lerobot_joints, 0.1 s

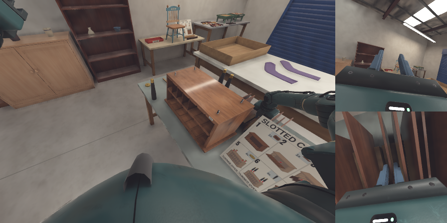R joints 74 59 -120 41 100 -44 59, 459 -682 85, 11 -33 -94, -95 -32 0, 15. L joints 72 68 -53 129 -11 -50 85, 521 260 667, 89 -9 46, -10 -100 0, 42. Torso joints 380. Base. Head -11 47. Camera 107 -15 647, 67 -13 -73, -18 -98 0
{"right_j1.pos": 73.9, "right_j2.pos": 59.4, "right_j3.pos": -119.5, "right_j4.pos": 40.9, "right_j5.pos": 99.6, "right_j6.pos": -43.9, "right_j7.pos": 59.0, "right_grip.pos": 14, "left_j1.pos": 72.0, "left_j2.pos": 68.0, "left_j3.pos": -52.6, "left_j4.pos": 128.6, "left_j5.pos": -11.1, "left_j6.pos": -49.7, "left_j7.pos": 85.5, "left_grip.pos": 38, "t1.pos": 380.0, "forward.pos": 0.0, "left.pos": 0.0, "turn_left.pos": 0.0, "pan.pos": -10.6, "tilt.pos": 47.2}

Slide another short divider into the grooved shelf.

{"right_j1.pos": 73.9, "right_j2.pos": 59.4, "right_j3.pos": -119.6, "right_j4.pos": 40.9, "right_j5.pos": 99.6, "right_j6.pos": -44.0, "right_j7.pos": 59.0, "right_grip.pos": 0, "left_j1.pos": 72.0, "left_j2.pos": 68.0, "left_j3.pos": -52.6, "left_j4.pos": 128.6, "left_j5.pos": -11.1, "left_j6.pos": -49.7, "left_j7.pos": 85.5, "left_grip.pos": 38, "t1.pos": 380.0, "forward.pos": 0.1, "left.pos": 0.0, "turn_left.pos": 0.0, "pan.pos": -10.7, "tilt.pos": 47.2}
